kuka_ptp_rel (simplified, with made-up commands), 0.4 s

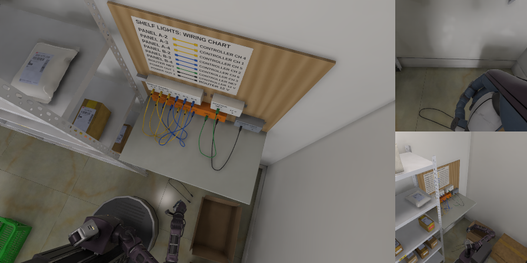R joints 50 121 -51 128 110 -47 49, 325 -355 548, 1 51 -86, 87 -43 -24, 0, tips 15 34 90, 17 43 91, 6 36 58, -9 35 51, -18 34 47. Torso joints 136. Base. Camera 370 -474 1977, 31 10 -94, 32 -95 1

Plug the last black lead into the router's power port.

PTP_REL {A1 0.31, A2 -0.26, A3 -0.82, A4 0.03, A5 -0.60, A6 0.29, A7 0.04}
GRIP(0.4)
SET_torso({t1 -36.4})
